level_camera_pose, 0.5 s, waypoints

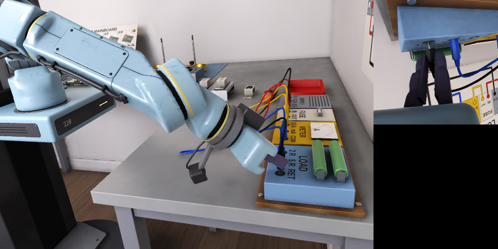R 112 228 417, 76 64 13, -18 1 98, 10. Base. Camera 296, -4 35 93, 99 12 0
R528557354576564513482501598010 B500500500

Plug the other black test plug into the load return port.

R528562354575565513482500598000
